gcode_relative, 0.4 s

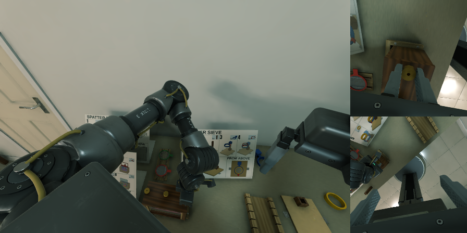R 309 -74 567, 0 0 -100, 0 -100 0, 110. L 311 127 157, 0 1 -100, -91 -40 0, 24. Base. Head 36 40. Camera 120 49 781, 62 44 -65, 58 -81 0

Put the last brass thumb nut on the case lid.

T2 G91 G1 X0.2 Y-0.1 Z-11.7 A0.0 B0.0 C0.0 S0.0
